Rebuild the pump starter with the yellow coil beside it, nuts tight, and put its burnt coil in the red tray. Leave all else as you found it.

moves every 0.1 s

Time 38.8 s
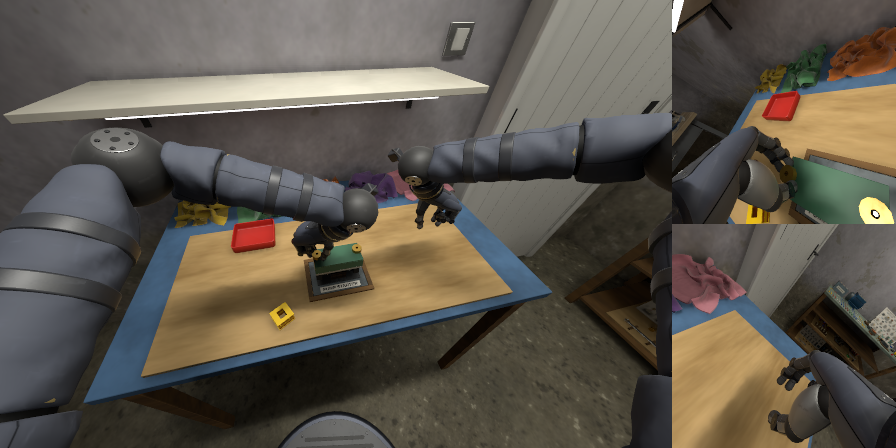C542 R563601360500600500593500536036t515522624i524572625m506572625r490540566l479539560e597523302 L489608340500600500584500446018t515471625i524438625m506438625r490457556l478458551e436534313 E498543

L499500500500538500500t500502500i500498500m500498500e475490494
L499500500500550500500t500503500i500497500m500496500
L500499500500557500500t500503500i500495500m500495500e453490486
L500500499500560499500t500503500r500501502l500501504
L500499499500560499500t500501500i500497500r500502506l500501503e448499479
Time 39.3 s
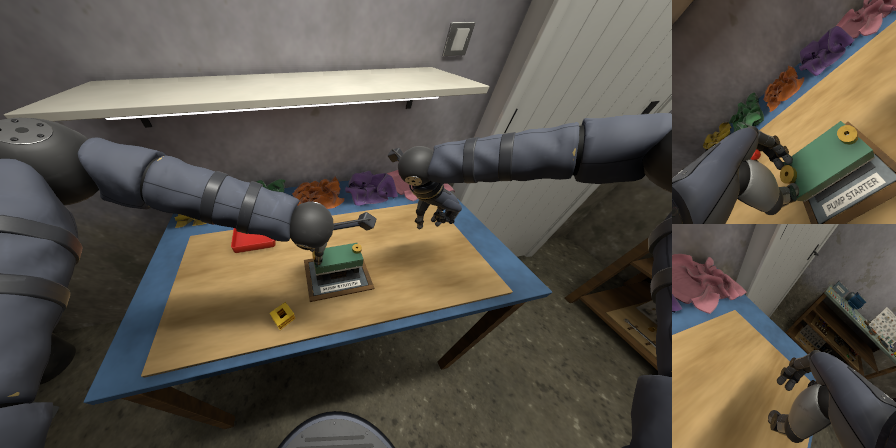C542 R563601360500600500593500536036t515522624i524572625m506572625r490540566l479539560e597523303 L490608340500600500509500400028t515475625i524432625m506432626r490457556l478459552e416530307 E498543

L499500499500556500500r500501504l501502506
L500499500500552499500r500501506l501501504e467497481
L500499500500545499500r500501505l501501504e480490485
L500499501500536499500r500502503l500500502
L500499501500530499500r500500502
